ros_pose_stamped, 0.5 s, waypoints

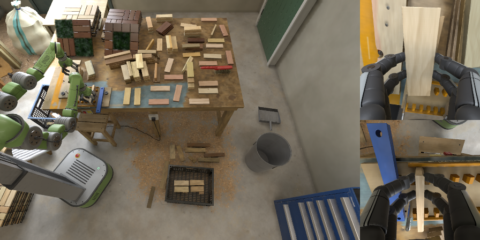R 529 7 816, 1 2 -100, -50 87 2, 9, tips 19 -13 146, 18 13 146, -18 12 147, -18 -13 146. L 656 276 851, 1 0 -100, 65 -76 1, 43, tips 18 29 146, 18 -30 146, -18 -30 146, -18 29 146. Base. Camera 127 -971 2091, 40 20 -89, 47 -88 2
right_pose: {position: {x: 0.5291, y: 0.0070, z: 0.8162}, orientation: {x: -0.259, y: 0.966, z: 0.009, w: 0.005}}
right_gripper: {position: 0.0092}
right_thumb: {thumb_x: 0.0185, thumb_y: -0.0126, thumb_z: 0.1463}
right_index: {index_x: 0.0184, index_y: 0.0126, index_z: 0.1460}
right_middle: {middle_x: -0.0184, middle_y: 0.0122, middle_z: 0.1465}
right_ring: {ring_x: -0.0184, ring_y: -0.0130, ring_z: 0.1460}
left_pose: {position: {x: 0.6557, y: 0.2763, z: 0.8513}, orientation: {x: 0.938, y: 0.348, z: 0.002, w: 0.002}}
left_gripper: {position: 0.0434}
left_thumb: {thumb_x: 0.0185, thumb_y: 0.0293, thumb_z: 0.1459}
left_index: {index_x: 0.0184, index_y: -0.0301, index_z: 0.1459}
left_middle: {middle_x: -0.0184, middle_y: -0.0301, middle_z: 0.1458}
left_ring: {ring_x: -0.0184, ring_y: 0.0293, ring_z: 0.1461}
base: {forward: 0.0000, left: 0.0000, turn_left: 0.000}

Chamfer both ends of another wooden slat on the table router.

right_pose: {position: {x: 0.5289, y: 0.0070, z: 0.8164}, orientation: {x: -0.259, y: 0.966, z: 0.009, w: 0.006}}
right_gripper: {position: 0.0000}
right_thumb: {thumb_x: 0.0184, thumb_y: 0.0151, thumb_z: 0.1309}
right_index: {index_x: 0.0184, index_y: -0.0237, index_z: 0.1234}
right_middle: {middle_x: -0.0184, middle_y: -0.0262, middle_z: 0.1220}
right_ring: {ring_x: -0.0184, ring_y: 0.0237, ring_z: 0.1229}
left_pose: {position: {x: 0.5710, y: 0.3437, z: 0.8613}, orientation: {x: 0.763, y: 0.646, z: 0.000, w: -0.002}}
left_gripper: {position: 0.0290}
left_thumb: {thumb_x: 0.0184, thumb_y: 0.0022, thumb_z: 0.1363}
left_index: {index_x: 0.0184, index_y: 0.0079, index_z: 0.1302}
left_middle: {middle_x: -0.0184, middle_y: 0.0078, middle_z: 0.1300}
left_ring: {ring_x: -0.0184, ring_y: -0.0089, ring_z: 0.1295}
base: {forward: -0.0001, left: 0.0000, turn_left: 0.000}
